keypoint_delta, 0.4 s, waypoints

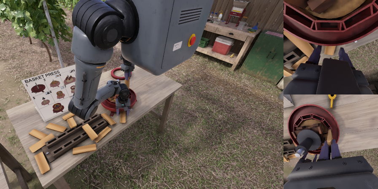R -57 626 950, 0 100 0, 69 0 73, 11. L -70 778 719, 0 100 0, 99 0 11, 59. Base. Camera 1610, 5 63 77, 100 -8 0

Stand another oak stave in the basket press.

R503519498508500508493500492 L500536500501499501501499500 B500500500
